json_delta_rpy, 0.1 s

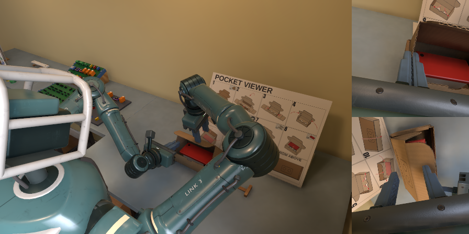R 499 -110 163, 21 0 -98, -98 -1 -21, 41. L 484 -3 73, 96 -1 -28, -1 -100 -1, 1. Base. Camera -78 -476 744, 62 51 -60, 59 -80 -7

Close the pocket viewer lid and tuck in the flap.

{"right": {"position": {"x": -2.4, "y": 0.5, "z": -7.3}, "rotation": {"roll": 0.2, "pitch": -0.6, "yaw": 0.0}}}
